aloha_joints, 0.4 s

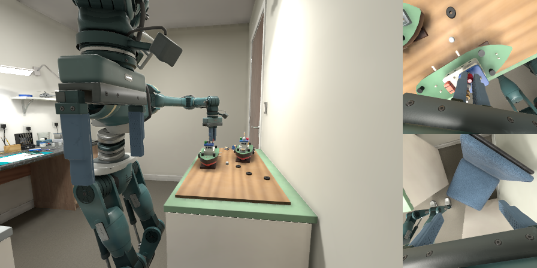R joints 138 15 123 86 31 61 109, 356 -579 264, 0 0 -100, 0 -100 0, 110. L joints 87 53 -89 110 -92 89 12, 434 222 167, 0 0 -100, -71 -70 0, 11. Torso joints 464. Base. Camera 502 -806 330, -13 98 -13, 99 13 0
[1.518, 0.916, -1.550, 1.914, -1.610, 1.561, 0.207, 0.10, 2.411, 0.266, 2.140, 1.508, 0.548, 1.070, 1.910, 1.00, 0.464, 0.000, 0.000, 0.000]

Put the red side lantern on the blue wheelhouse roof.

[1.498, 0.924, -1.559, 1.920, -1.636, 1.537, 0.206, 0.00, 2.411, 0.266, 2.140, 1.509, 0.548, 1.070, 1.909, 1.00, 0.464, 0.000, 0.000, 0.000]
